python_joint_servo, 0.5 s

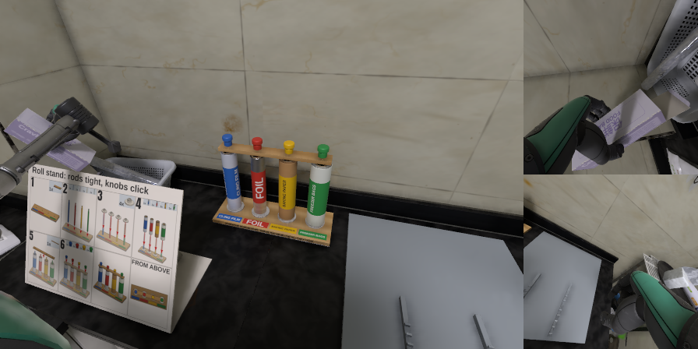R joints 49 89 -25 135 73 -82 53, 409 -300 1104, 0 0 -100, 99 -14 0, 14, tips 15 26 124, 15 67 125, 6 44 74, -10 40 66, -22 39 60. L joints 46 69 -24 58 4 -61 7, 449 828 1061, -37 76 -54, -85 -51 -14, 47, tips 15 -15 124, 21 -77 125, 4 -77 125, -12 -77 122, -28 -76 109. Torso joints 287. Base. Head 25 30. Camera 118 39 1360, 74 37 -56, 43 -90 -3
right.servo_j([0.848, 1.545, -0.431, 2.351, 1.276, -1.433, 0.933])
right.gripper.move(0.014)
right.move_thumb(0.015, 0.026, 0.124)
right.move_index(0.015, 0.067, 0.125)
right.move_middle(0.006, 0.044, 0.074)
right.move_ring(-0.010, 0.040, 0.066)
right.move_little(-0.022, 0.039, 0.060)
left.servo_j([0.805, 1.198, -0.426, 1.017, 0.079, -1.064, 0.118])
left.gripper.move(0.047)
left.move_thumb(0.015, -0.015, 0.124)
left.move_index(0.021, -0.077, 0.125)
left.move_middle(0.004, -0.077, 0.125)
left.move_ring(-0.012, -0.077, 0.122)
left.move_little(-0.028, -0.076, 0.109)
torso.move(0.287)
base.move(0.000, 0.000, 0.000)
head.move(0.441, 0.524)

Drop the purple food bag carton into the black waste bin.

right.servo_j([0.848, 1.542, -0.431, 2.350, 1.274, -1.436, 0.933])
right.move_thumb(0.015, 0.026, 0.125)
right.move_ring(-0.010, 0.041, 0.066)
right.move_little(-0.021, 0.039, 0.060)
left.servo_j([0.885, 1.237, -0.329, 1.007, 0.257, -1.084, 0.015])
left.gripper.move(0.033)
left.move_thumb(0.014, -0.039, 0.119)
left.move_index(0.021, -0.064, 0.123)
left.move_middle(0.004, -0.072, 0.124)
left.move_ring(-0.012, -0.074, 0.121)
left.move_little(-0.028, -0.074, 0.109)
